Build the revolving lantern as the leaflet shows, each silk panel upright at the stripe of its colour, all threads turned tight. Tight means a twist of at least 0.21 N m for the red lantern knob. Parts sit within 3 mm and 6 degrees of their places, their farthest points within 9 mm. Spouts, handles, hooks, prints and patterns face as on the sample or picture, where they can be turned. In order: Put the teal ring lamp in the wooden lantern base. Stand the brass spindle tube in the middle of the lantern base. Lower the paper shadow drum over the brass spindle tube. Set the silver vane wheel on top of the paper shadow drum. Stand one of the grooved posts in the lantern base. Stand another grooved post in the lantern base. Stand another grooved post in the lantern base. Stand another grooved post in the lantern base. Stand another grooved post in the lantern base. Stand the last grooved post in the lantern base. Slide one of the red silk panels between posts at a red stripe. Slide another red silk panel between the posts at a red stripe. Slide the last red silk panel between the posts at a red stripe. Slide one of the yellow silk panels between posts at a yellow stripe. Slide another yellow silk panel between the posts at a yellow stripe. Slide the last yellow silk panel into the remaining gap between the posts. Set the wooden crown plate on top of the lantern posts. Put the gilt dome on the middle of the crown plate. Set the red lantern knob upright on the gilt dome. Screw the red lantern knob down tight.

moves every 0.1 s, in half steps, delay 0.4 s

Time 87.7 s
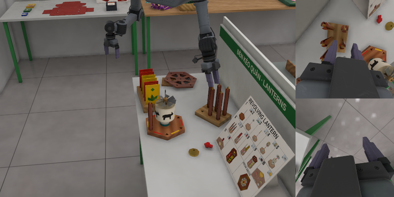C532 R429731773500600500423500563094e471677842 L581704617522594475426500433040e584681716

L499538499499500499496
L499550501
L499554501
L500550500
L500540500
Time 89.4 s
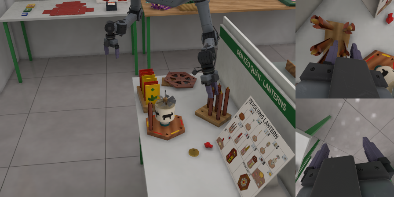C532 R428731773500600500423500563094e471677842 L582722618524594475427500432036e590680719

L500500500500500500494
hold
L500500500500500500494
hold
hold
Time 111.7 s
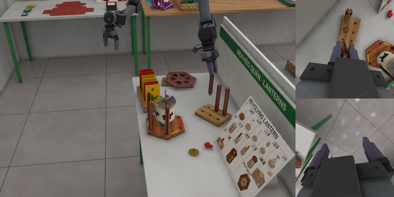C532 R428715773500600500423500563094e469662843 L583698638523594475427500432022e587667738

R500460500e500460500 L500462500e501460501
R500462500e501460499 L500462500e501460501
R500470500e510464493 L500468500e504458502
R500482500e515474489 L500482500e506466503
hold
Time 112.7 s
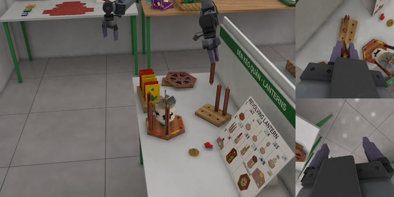C532 R429698773500600500423500563094e471643842 L583680638523594475427500432022e588647738

L474514480499520501500
L462520475500528500500
L455524471500534500500
L453524469500536500500
L450524472500538500500
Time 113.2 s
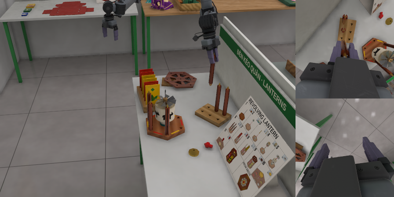C532 R429698773500600500423500563094e471643842 L581681637522594474423500436022e588647738

L449526473500538500500
L449526476500538500500
L447524478500538500500
L447524480499536501500
L446524482499536501500
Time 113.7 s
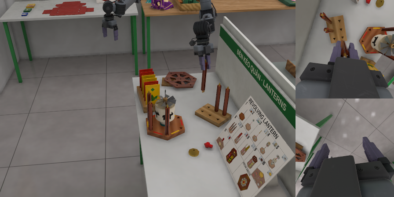C532 R428697773500600500423500563094e471643842 L569688629512594468407500464022e586648732

L446526485500536500500
L444526486501538501500
L444524489501538501500
L442524493500536500500
L445524496500536500500
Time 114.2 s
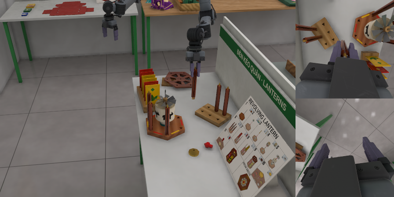C532 R429697773500600500423500563094e471643842 L554695623500594465400500499022e584648726

L443526497500538500500e500496470
L442526499499538501500e500494467
L445524502499536501500e494496470
L445524504501536501500e490496471
L444524507501538501500
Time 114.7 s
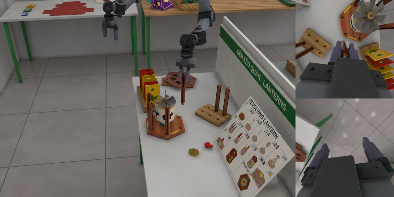C532 R429697773500600500423500563094e471643842 L538702621488594468406500535022e581648719

L444524507500538500500
L446526512500536500500
L447526513500534500500
L458522511500528500500
L473516506500520500500
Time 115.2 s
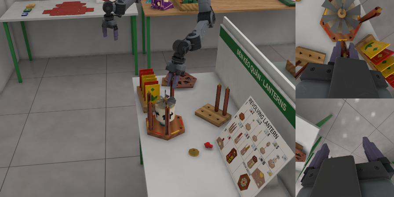C532 R428697773500600500423500563094e471643842 L522709622477594474425500566022e580646710

L487510504
L496504501500502500500
hold
L500498500
hold
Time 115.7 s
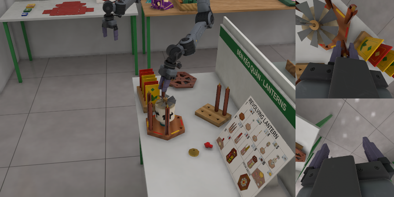C532 R428697773500600500423500563094e471643842 L511715624472594481444500583022e576645703

L501504501500502500500
L500510500
L500512500500502500500
L500510500500502500500
L500510500
L500510500
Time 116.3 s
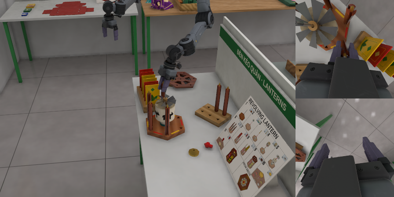C532 R428697773500600500423500563094e471643842 L511716625471594481445500583022e576644703

L500512500
L501512499
L500510500
L500510500
L500508500
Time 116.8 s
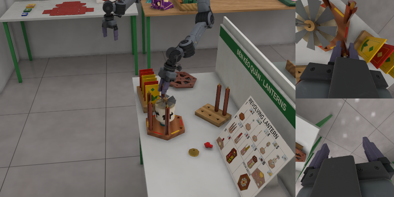C532 R428697773500600500423500563094e471643842 L511719625471594482446500584022e576644702

hold
hold
L500500500500500500513
hold
hold
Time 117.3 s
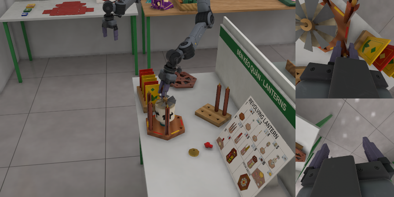C532 R428697773500600500423500563094e471643842 L511722625471594481446500584022e576644701

hold
hold
hold
hold
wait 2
L499500499e490504507
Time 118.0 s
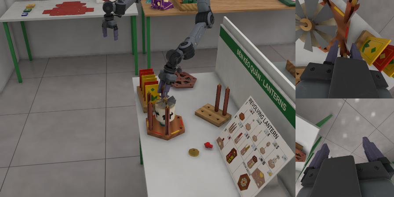C532 R428697773500600500423500563094e471643842 L511722625471594481446500584035e576644701

Le478510520
Le469512528
Le467510530
Le476506522
hold
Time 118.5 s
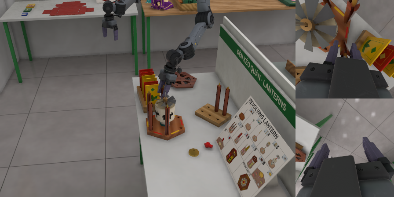C532 R429697773500600500423500563094e471643842 L511722624471594481446500584035e576644702

hold
hold
hold
L499476501500502500500
L500450503
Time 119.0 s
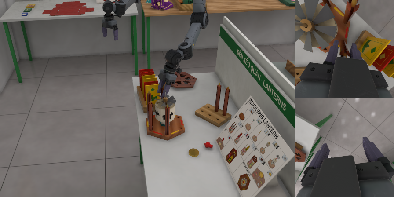C532 R428697773500600500423500563094e471643842 L511722624471594482446500584035e569646708

L500434500
L506432500501498499505
L533446500500492500500
L562468503500484500500
L585486504501478499500
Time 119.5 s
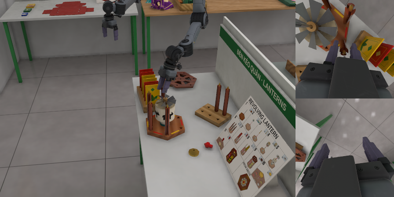C532 R429697773500600500423500563094e471643842 L511717625471594482447500585035e569647709

L593496502500476500500
L598500503500476500500
L599500505500474500500
L599498502500474500500e508504530
L599500502500474500500
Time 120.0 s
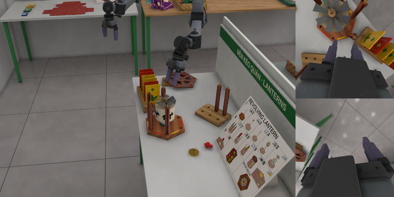C532 R428697773500600500423500563094e471643842 L526704625474594478436500577040e568648716

L598500503500474500500
L600498503500474500500
L599500505501476499500
L598500503501476499500
L598500503500474500500
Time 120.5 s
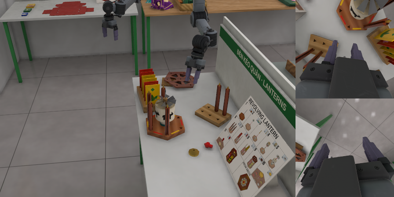C532 R428697773500600500423500563094e471643842 L553704626480594472419500558040e571649725

L593500505500476500500
L573500504499482499500
L550500501499486499500
L525502501
hold
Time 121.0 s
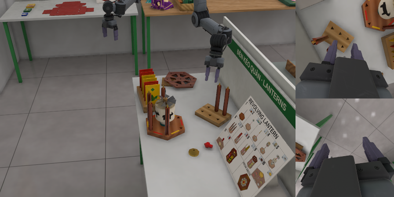C532 R429697773500600500423500563094e471643842 L581704627487594469407499537040e574649726

hold
hold
L500518500
L499538499500498500496
R500500500 L500550500
L500552500500500500500
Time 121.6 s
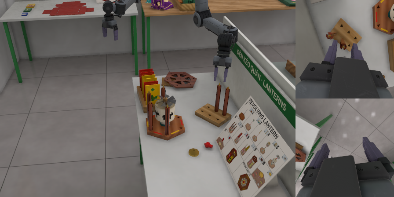C532 R429697773500600500423500563094e471643842 L590704627490594467404500530040e577649727

L501548501
L501540501
L500530500
L500520500
L500510500
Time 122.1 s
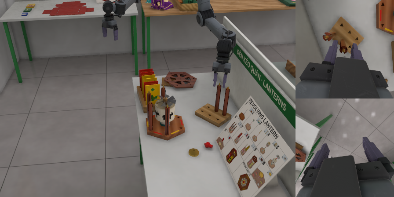C532 R428697773500600500423500563094e471643842 L590714627490594467404500529036e583648729

hold
hold
L500500500500500500494
hold
hold
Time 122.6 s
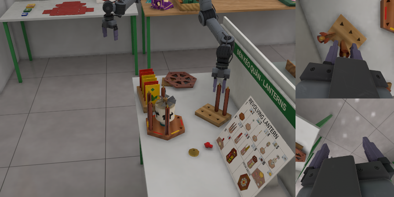C532 R428697773500600500423500563094e471643842 L590722627490594467404500529036e585648729

hold
L500500500500500500494
hold
L500500500500500500494
hold
L500500500500500500494
hold
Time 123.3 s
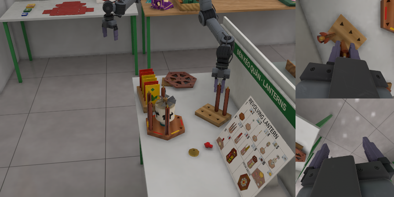C532 R428697773500600500423500563094e471643842 L590722627490594467404500529026e585648729

hold
hold
L500478500
L497460497
L481462485500496500500
L460474471500492500500
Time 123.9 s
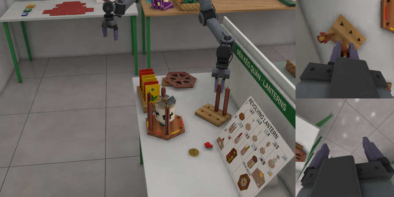C532 R428697773500600500423500563094e471643842 L590722627490594467404500529022e585648729

L438486456500488500500
L425494447500486500500
L419498441500486500500
L419500444500484500500
L419502444500484500500
